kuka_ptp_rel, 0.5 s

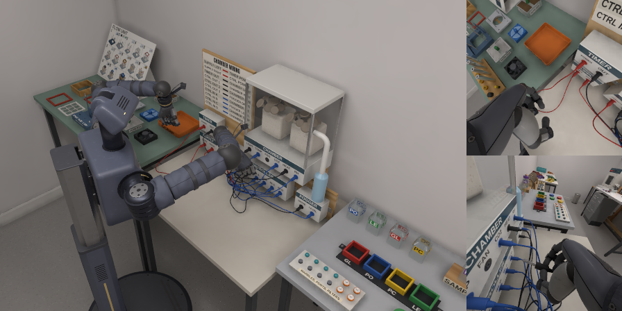R joints 101 1 -114 77 -104 101 -7, 600 -42 982, 41 0 -91, -1 -100 0, 1, tips 18 35 106, 18 57 107, 7 45 62, -10 43 55, -22 42 51. L joints 112 82 -99 127 -90 98 -40, 409 337 1057, 18 -50 -85, 0 -86 51, 9, tips 18 -30 106, 18 -64 108, 7 -44 74, -10 -40 66, -21 -39 60. Torso joints 702. Base. Camera -142 -1208 2133, 39 69 -61, 88 -48 1

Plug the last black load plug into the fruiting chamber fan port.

R: PTP_REL {A1 -0.84, A2 0.31, A3 -0.22, A4 -3.63, A5 -6.95, A6 -8.73, A7 -14.44}
R: GRIP(0.0)
R: SET_thumb({thumb_x 0.3, thumb_y 4.0, thumb_z -3.9})
R: SET_index({index_x 0.9, index_y -3.2, index_z -3.0})
L: PTP_REL {A1 0.05, A2 0.03, A3 0.04, A4 0.00, A5 0.06, A6 0.06, A7 -0.03}
L: GRIP(8.4)
